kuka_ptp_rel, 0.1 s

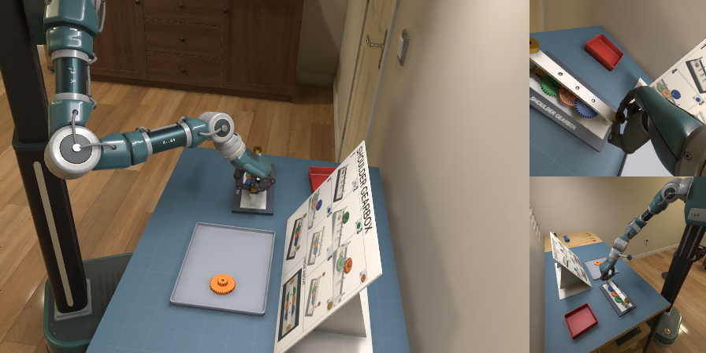R joints -14 43 -4 111 18 -59 37, 430 -332 62, -1 -1 -100, 97 -25 -1, 9, tips 18 30 106, 18 63 107, 6 44 64, -10 41 57, -21 40 52. Torso joints 826. Base. Camera 85 -1275 801, 30 77 -57, 94 -32 7

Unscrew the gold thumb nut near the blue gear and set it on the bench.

PTP_REL {A1 1.42, A2 5.31, A3 -3.56, A4 -2.12, A5 9.76, A6 5.56, A7 -9.48}
GRIP(0.0)
